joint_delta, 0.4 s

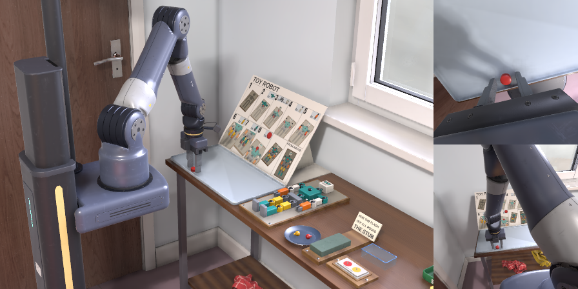R joints -29 54 100 0 26 28, 408 192 20, -1 0 -100, 1 -100 0, 42. Torso joints 463. Base. Camera -629 -1614 1032, 48 77 -41, 85 -53 0

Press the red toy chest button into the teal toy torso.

R499503498499500501460 B500500500
